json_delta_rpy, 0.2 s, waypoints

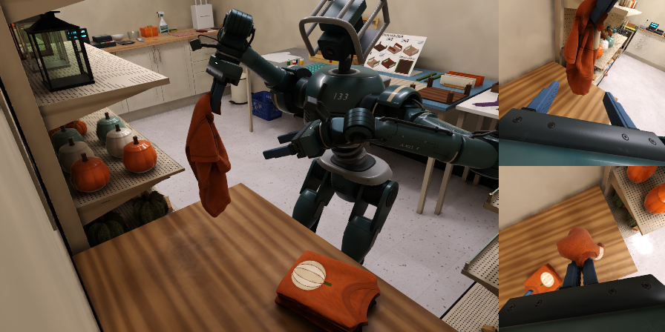R 530 -42 1254, 41 -11 -90, -25 -97 0, 6. L 464 127 1171, 36 -85 -39, -92 -39 0, 81. Base. Camera 997 690 1551, -54 -69 -49, -76 64 -6

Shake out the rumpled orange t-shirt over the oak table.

{"right": {"position": {"x": 0.2, "y": -0.1, "z": -0.1}, "grip": 0.07}, "left": {"position": {"x": 19.4, "y": -25.8, "z": -14.4}, "rotation": {"roll": -1.2, "pitch": -0.4, "yaw": -3.5}, "grip": 0.68}, "base": {"forward": -0.1, "left": 0.0, "turn_left": 0.0}}
